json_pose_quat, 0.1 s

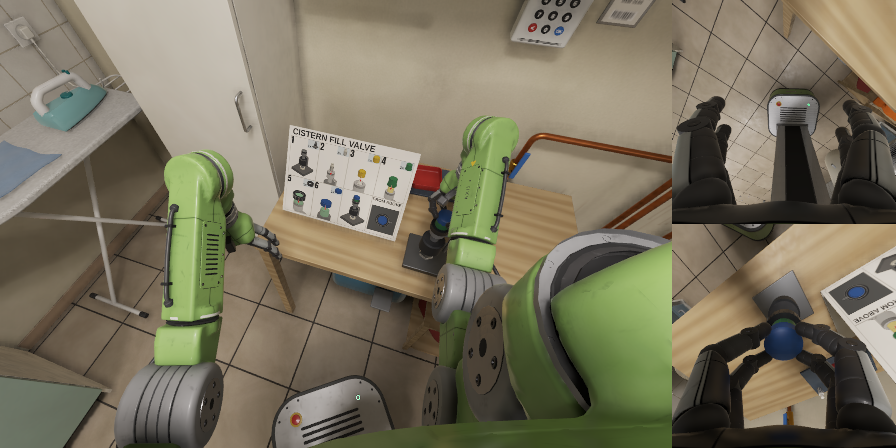R 441 -431 229, 0 0 -100, 91 41 0, 25, tips 19 -21 145, 18 20 145, -18 21 146, -18 -22 146. L 451 89 266, 0 0 -100, 0 -100 0, 126, tips 18 74 147, 18 -74 147, -18 -74 147, -18 74 147. Base. Camera 103 -23 836, 54 -16 -82, -29 -96 0
{"right": {"position": [0.441, -0.431, 0.229], "rotation": [0.000, 0.543, 0.840, 0.001], "gripper": 0.025, "thumb": [0.019, -0.021, 0.145], "index": [0.018, 0.020, 0.145], "middle": [-0.018, 0.021, 0.146], "ring": [-0.018, -0.022, 0.146]}, "left": {"position": [0.451, 0.089, 0.266], "rotation": [0.001, -1.000, 0.000, 0.001], "gripper": 0.126, "thumb": [0.018, 0.074, 0.147], "index": [0.018, -0.074, 0.147], "middle": [-0.018, -0.074, 0.147], "ring": [-0.018, 0.074, 0.147]}, "base": [0.000, 0.000, 0.000]}

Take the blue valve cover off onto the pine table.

{"right": {"position": [0.437, -0.444, 0.247], "rotation": [-0.001, 0.566, 0.824, 0.001], "gripper": 0.010, "thumb": [0.019, -0.011, 0.142], "index": [0.018, 0.004, 0.139], "middle": [-0.018, 0.004, 0.139], "ring": [-0.018, -0.003, 0.138]}, "left": {"position": [0.450, 0.089, 0.266], "rotation": [0.000, -1.000, 0.000, 0.000]}}
